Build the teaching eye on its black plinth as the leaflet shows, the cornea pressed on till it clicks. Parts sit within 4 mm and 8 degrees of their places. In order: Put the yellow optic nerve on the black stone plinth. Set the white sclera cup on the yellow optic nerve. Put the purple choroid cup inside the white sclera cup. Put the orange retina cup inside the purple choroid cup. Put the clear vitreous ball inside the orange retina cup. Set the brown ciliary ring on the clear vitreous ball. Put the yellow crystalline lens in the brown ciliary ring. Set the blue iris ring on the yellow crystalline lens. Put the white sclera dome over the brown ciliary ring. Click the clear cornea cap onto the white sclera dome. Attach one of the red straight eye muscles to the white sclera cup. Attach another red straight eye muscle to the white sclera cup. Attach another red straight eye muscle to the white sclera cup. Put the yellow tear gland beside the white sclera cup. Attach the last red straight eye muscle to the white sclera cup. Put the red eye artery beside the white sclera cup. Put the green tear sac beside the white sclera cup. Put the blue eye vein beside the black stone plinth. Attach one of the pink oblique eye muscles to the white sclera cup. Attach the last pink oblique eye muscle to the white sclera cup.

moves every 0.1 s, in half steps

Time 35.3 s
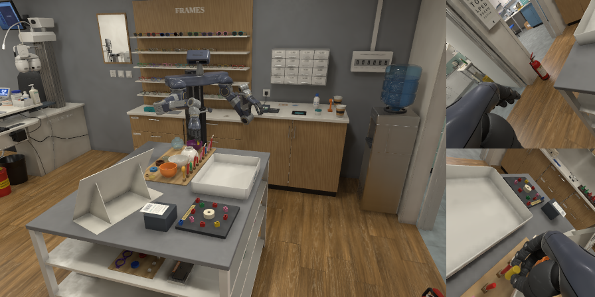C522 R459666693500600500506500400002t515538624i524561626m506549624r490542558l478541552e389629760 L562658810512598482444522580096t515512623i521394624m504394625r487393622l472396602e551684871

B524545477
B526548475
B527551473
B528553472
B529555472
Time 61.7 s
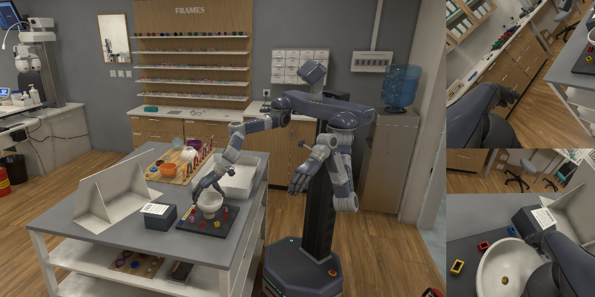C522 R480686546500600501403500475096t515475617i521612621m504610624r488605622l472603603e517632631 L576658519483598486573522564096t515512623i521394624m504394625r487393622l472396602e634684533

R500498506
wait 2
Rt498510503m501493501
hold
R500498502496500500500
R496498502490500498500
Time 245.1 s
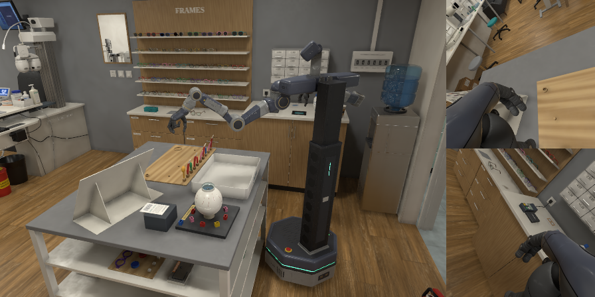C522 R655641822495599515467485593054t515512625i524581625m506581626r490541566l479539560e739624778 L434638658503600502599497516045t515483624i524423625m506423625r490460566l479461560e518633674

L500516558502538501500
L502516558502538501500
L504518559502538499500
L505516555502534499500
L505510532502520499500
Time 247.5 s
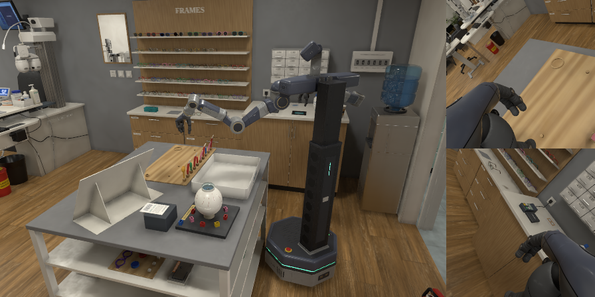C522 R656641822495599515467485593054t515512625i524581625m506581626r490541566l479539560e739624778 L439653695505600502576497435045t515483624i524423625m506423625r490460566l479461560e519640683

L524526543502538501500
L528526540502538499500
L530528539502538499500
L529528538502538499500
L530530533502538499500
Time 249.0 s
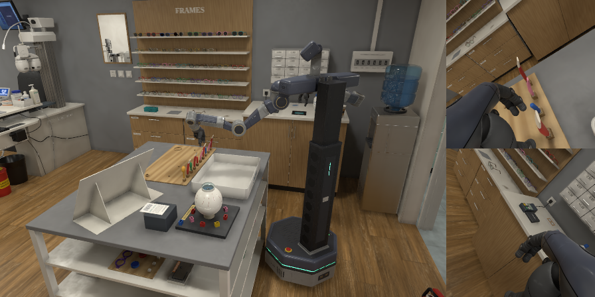C522 R656641822495599515467485593054t515512625i524581625m506581626r490541566l479539560e740624778 L461682719505600499481500402045t515483624i524423625m506423625r490460566l479461560e523647690

L513542503502514499500
L506524500500508500500
hold
hold
L502496499
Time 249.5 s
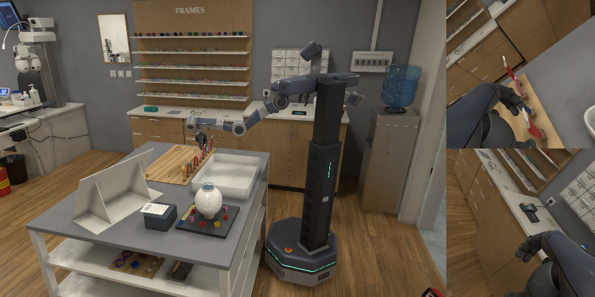C522 R656641822495599515467485593054t515512625i524581625m506581626r490541566l479539560e740624778 L463689719506600499471501404045t515483624i524423625m506423625r490460566l479461560e523647690

L502500499t500496500i500504500m500504500
L501518498501498502500t500495500i500505500
L502534493499498502500i500505500m500504500
L502540493t500496500i500505500m500504500
L503534497t500497500i500505500m500504500
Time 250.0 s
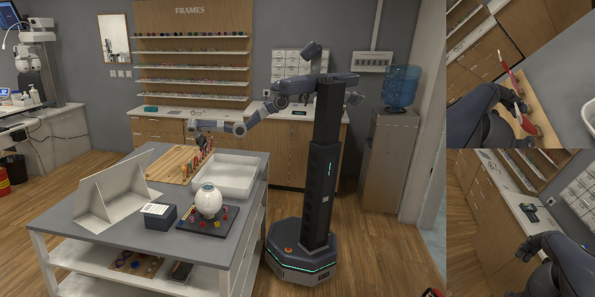C522 R656641822495599515467485593054t515512625i524581625m506581626r490541566l479539560e740624778 L463695719505600499472500404035t515478624i524429625m506428625r490460566l479461560e525649690

L504520499t500496500i500505500m500504500
Lt500496500i500505500m500504500
Lt500496500i500505500m500504500
Lt500496500i500505500m500504500
Lt500496500i500505500m500504500
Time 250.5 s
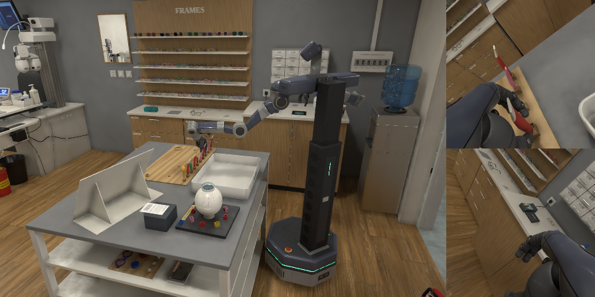C522 R656641822495599515467485593054t515512625i524581625m506581626r490541566l479539560e740624778 L464698719505600499472500404022t515473624i524437625m506434625r490460566l479461560e525649690

Lt500496500i500505500m500504500
Lt500496500i500505500m500504500
Lt500501500i500506500m500504500
Lt500501500i500506500m500505500
Li500507500m500499500
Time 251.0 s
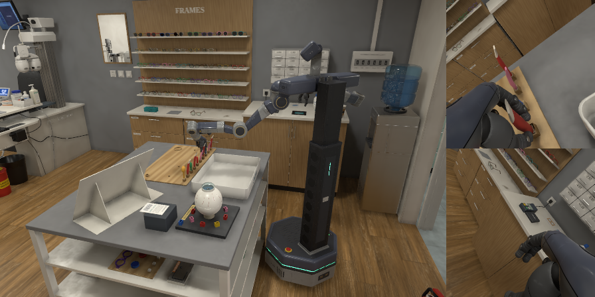C522 R656641822495599515467485593054t515512625i524581625m506581626r490541566l479539560e740624778 L464698719505600499472500404015t515472625i524444626m506439625r490460566l479461560e525649690

Lt500495499i499502499m500500499
Lt501489498i499502498m500502499r500500499l500500499
L501494498r500500497l500500497
L502474499t501493498
L502454499500498500500i499503499m500505498r500500497l500500497
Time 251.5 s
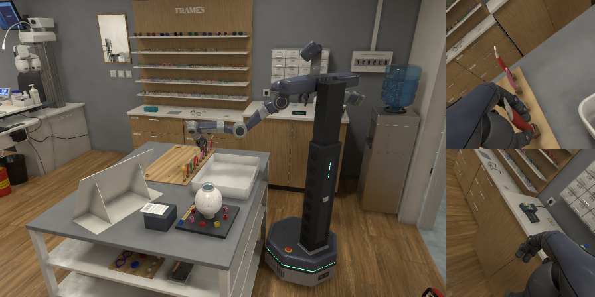C522 R655641822495599515467485593054t515512625i524581625m506581626r490541566l479539560e740624778 L464696719505600499472500404012t515469624i524445625m506438626r490460564l479461557e525649690

L496448495500488500500r500500497l500500498
L491452490500478500500t501494499l500499498
L486456487502470499500r500500497l501499498
L484458486502466499500l501499498
L484460486500464500500r500499498l500499498
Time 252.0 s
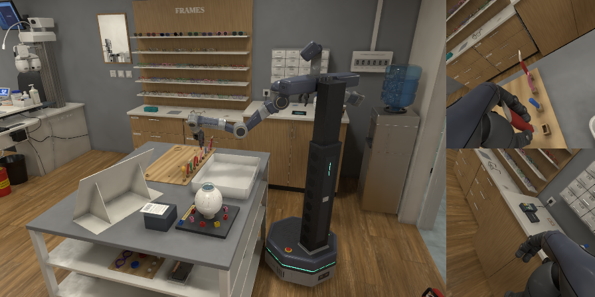C522 R656641822495599515467485593054t515512625i524581625m506581626r490541566l479539560e740624778 L460683717505600500493501400012t515469624i524445625m506439625r490460560l479460554e525650689

L484464486500462500500t500493498r500499498
L482466486500462500500l500499499
L482466486500464500500m500505498r499499499
L484466486500464500500
L484466486500464500500
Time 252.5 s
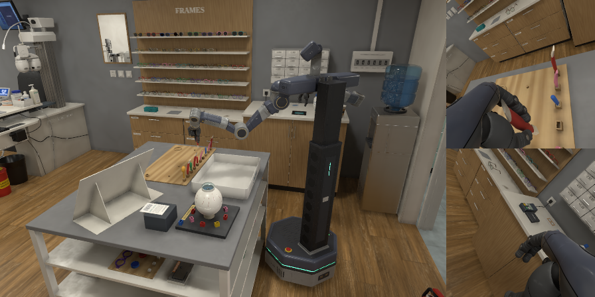C522 R656641822495599515467485593054t515512625i524581625m506581626r490541566l479539560e740624778 L455674713505600502528501404012t515469624i524445625m506439625r490458558l479458552e526651689

L484466486500464500500r500499499l500500499
L484466486500464500500e503502495
L484468486500464500500t501492498m500506498
L484470486500464500500r500499499
L484470486501464502500
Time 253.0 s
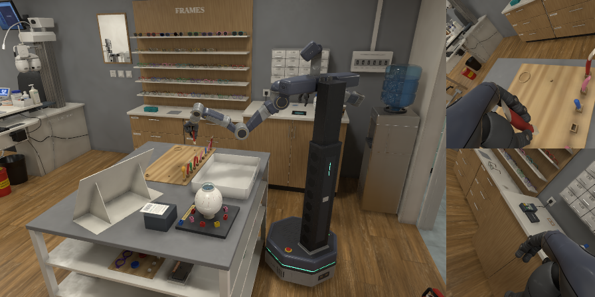C522 R656641822495599515467485593054t515512625i524581625m506581626r490541566l479539560e740624778 L450665709504600504559501419012t515469624i524445625m506439625r490457557l478458551e527652688

L484472488501466502500
L489476491500474500500
L492482494500482500500
L496490495500490500500
hold
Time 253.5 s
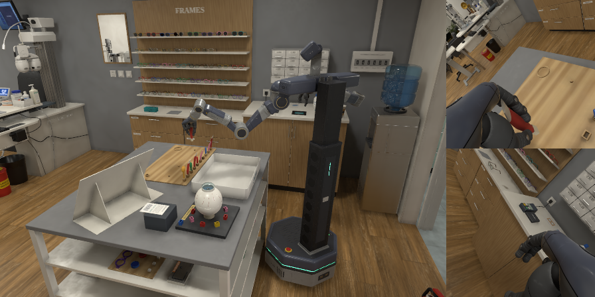C522 R656641822495599515467485593054t515512625i524581625m506581626r490541566l479539560e740624778 L447660708503600505575501434012t515469624i524445625m506439625r490457556l478458551e526651689

hold
hold
B500500502
B500500510
B500500521
B500500532
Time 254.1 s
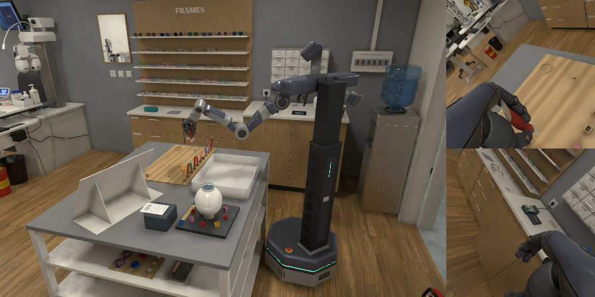C522 R652641823495599514464485592054t515512625i524581625m506581626r490541566l479539560e737624781 L446660701503600505577501437012t515469624i524445625m506439625r490457556l478458551e526651685

B500500542
B500500551
Lt500492498m499507497 B500500559
B500501566
B500501571
